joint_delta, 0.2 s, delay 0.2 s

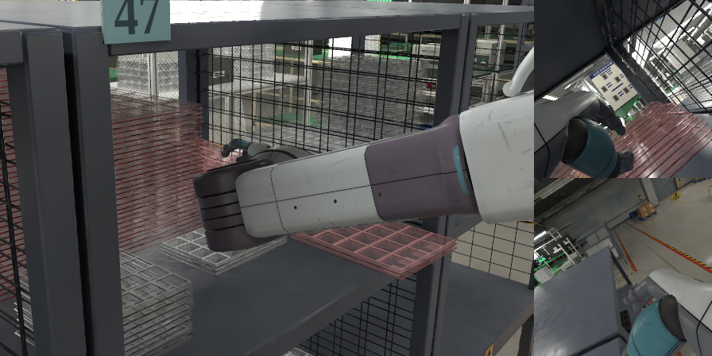R joints 40 144 31 141 -79 100 10, 441 -339 1434, 80 -29 -52, -39 -91 -9, 119, tips 21 -14 152, 30 130 154, 6 130 155. L joints 96 7 -92 75 -15 -60 91, 924 -223 916, 70 -6 -71, -69 19 -70, 52, tips 28 -55 151, 30 -109 155, 6 -146 152. Torso joints 448. Camera -20 819 1363, 61 -73 -30, -76 -65 2

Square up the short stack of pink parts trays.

R499501500500500500500500 L502511503507508526499499t500499500i500500500m500499500
